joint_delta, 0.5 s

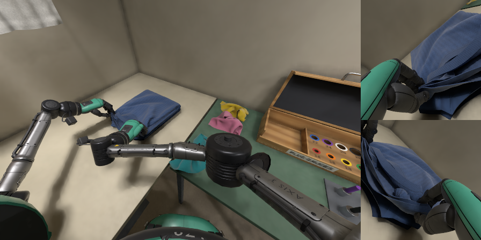R joints 66 -22 -96 68 5 -94 98, 440 244 902, 38 -3 -93, 92 -8 38, 1, tips 15 43 122, 21 60 127, 4 59 126, -12 51 122, -27 53 109. L joints 17 44 10 77 87 -63 -59, 548 429 907, 32 -21 -92, -76 52 -38, 0, tips 19 -44 123, 20 -61 127, 4 -53 125, -13 -49 121, -27 -51 109. Torso joints 288. Base. Head 6 41. Camera 118 8 1344, 69 7 -72, 10 -100 -1

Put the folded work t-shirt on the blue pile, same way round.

R480522560520539536426522t500482502i500507498m501508498r500516499l500515500 L524537449506447472569523t495519501i501495497m500486500r500483500l499483500 T501 B500500500
